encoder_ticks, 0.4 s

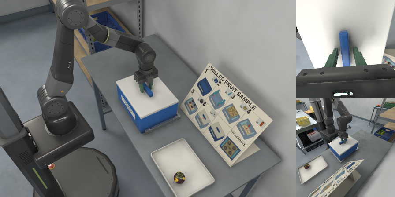R joints 9 31 94 0 55 -92, 489 -138 157, 0 0 -100, 99 -12 0, 40. Torso joints 450. Base. Camera -70 -905 1130, 40 54 -74, 80 -60 0
2155,2397,3117,2045,2677,1000,40,450,0,0,2048

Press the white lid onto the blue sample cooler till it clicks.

2157,2370,3099,2046,2723,998,80,450,0,0,2048
